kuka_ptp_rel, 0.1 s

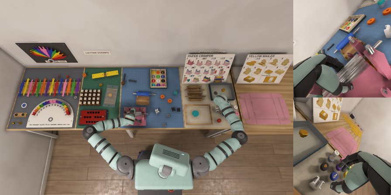R joints 84 82 -84 80 100 -107 144, 537 -535 148, 0 0 -100, 1 -100 0, 37, tips 12 15 105, 20 65 106, 6 64 106. L joints 85 73 -91 125 62 -70 109, 486 201 82, -1 -4 -100, -100 1 1, 30, tips 13 -18 104, 20 -60 105, 6 -61 105. Torso joints 219. Base. Camera 111 99 1420, 37 0 -93, 0 -100 0

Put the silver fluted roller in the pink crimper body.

R: GRIP(37.3)
L: PTP_REL {A1 -0.32, A2 -0.27, A3 -0.02, A4 -0.33, A5 -0.39, A6 0.16, A7 0.02}
L: GRIP(15.0)
